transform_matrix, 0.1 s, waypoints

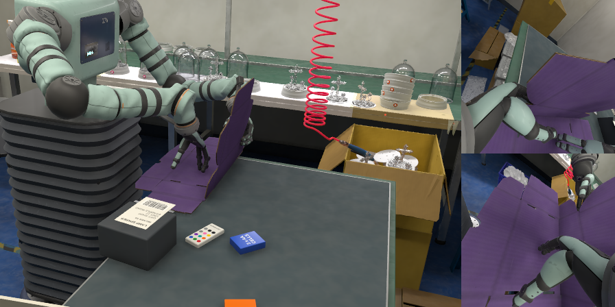R 444 -154 859, -16 -27 -95, 49 81 -32, 81, tips 13 -11 103, 18 89 104, 4 90 106. L 527 6 916, -15 -97 -21, -80 -1 61, 53, tips 13 -6 105, 17 -69 105, 4 -74 105. Base. Camera 899 -1274 1416, -26 88 -39, 95 30 4
right matrix: -0.857 0.490 -0.158 0.444 0.515 0.812 -0.275 -0.154 -0.006 -0.317 -0.948 0.859; gripper: 0.081; thumb: 0.013 -0.011 0.103; index: 0.018 0.089 0.104; middle: 0.004 0.090 0.106
left matrix: 0.586 -0.796 -0.150 0.527 -0.259 -0.008 -0.966 0.006 0.768 0.605 -0.211 0.916; gripper: 0.053; thumb: 0.013 -0.006 0.105; index: 0.017 -0.069 0.105; middle: 0.004 -0.074 0.105
base: 0.000 0.000 0.000

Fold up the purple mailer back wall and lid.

right matrix: -0.856 0.489 -0.170 0.443 0.517 0.806 -0.288 -0.154 -0.004 -0.334 -0.943 0.853; index: 0.018 0.088 0.104; middle: 0.002 0.099 0.103
left matrix: 0.463 -0.878 -0.122 0.511 -0.256 0.000 -0.967 0.007 0.849 0.478 -0.225 0.912; gripper: 0.050; index: 0.017 -0.070 0.105; middle: 0.003 -0.069 0.104
